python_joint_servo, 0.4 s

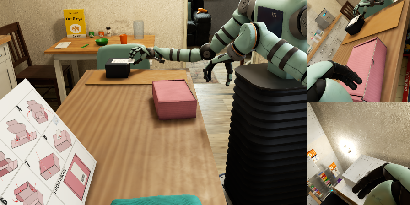R joints 34 20 31 56 129 -78 -73, 623 -336 947, 71 57 -42, 33 26 91, 28, tips 13 19 105, 17 60 105, 3 60 105. L joints 25 65 -12 137 97 -86 36, 380 201 1007, 4 -4 -100, -68 73 -5, 58, tips 12 -4 104, 18 -74 105, 3 -74 105. Torso joints 272. Base. Camera 753 1077 1363, -14 -89 -42, -99 17 -2
right.servo_j([0.597, 0.357, 0.546, 0.975, 2.243, -1.361, -1.272])
right.gripper.move(0.028)
right.move_thumb(0.013, 0.019, 0.105)
right.move_index(0.017, 0.060, 0.105)
right.move_middle(0.003, 0.060, 0.105)
left.servo_j([0.442, 1.139, -0.211, 2.384, 1.688, -1.498, 0.634])
left.gripper.move(0.058)
left.move_thumb(0.012, -0.004, 0.104)
left.move_index(0.018, -0.074, 0.105)
left.move_middle(0.003, -0.074, 0.105)
torso.move(0.272)
base.move(0.000, 0.000, 0.000)

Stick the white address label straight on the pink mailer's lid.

right.servo_j([0.616, 0.366, 0.547, 0.945, 2.237, -1.360, -1.282])
right.gripper.move(0.026)
right.move_thumb(0.013, 0.021, 0.105)
right.move_index(0.017, 0.058, 0.105)
right.move_middle(0.003, 0.059, 0.105)
left.move_thumb(0.013, -0.004, 0.104)
left.move_index(0.018, -0.075, 0.105)
left.move_middle(0.004, -0.074, 0.105)
